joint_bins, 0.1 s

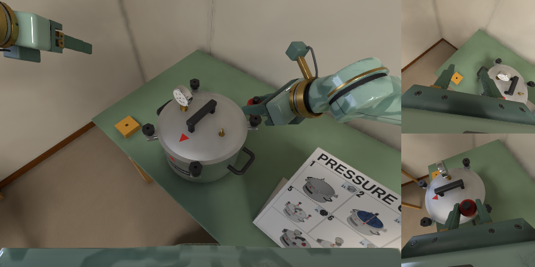R joints 73 59 -74 138 70 -72 -118, 438 -128 284, 54 44 -72, 65 -76 2, 35. L joints 59 62 -32 128 91 -99 -112, 506 274 396, 71 -18 -68, -25 -97 0, 62. Torso joints 356. Base. Head 0 56. Camera 131 0 620, 56 0 -83, 0 -100 0

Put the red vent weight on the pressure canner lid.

121 129 123 126 127 143 102 0 128 128 128 128 128 128 128 143 128 128 128 128 128 128
